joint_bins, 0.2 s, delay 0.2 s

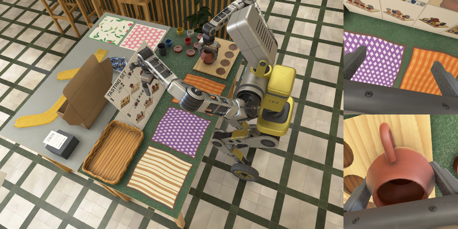R joints 119 52 -112 120 106 -82 -23, 373 -195 58, 0 0 -100, 100 -5 0, 92. L joints 131 29 -122 64 125 -98 27, 520 237 220, 0 0 -100, 0 -100 0, 110. Torso joints 237. Base. Camera 34 868 1186, 29 -44 -85, -91 -40 -10

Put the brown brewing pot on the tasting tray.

128 128 128 128 128 128 128 199 128 128 128 128 128 128 128 255 128 128 128 128
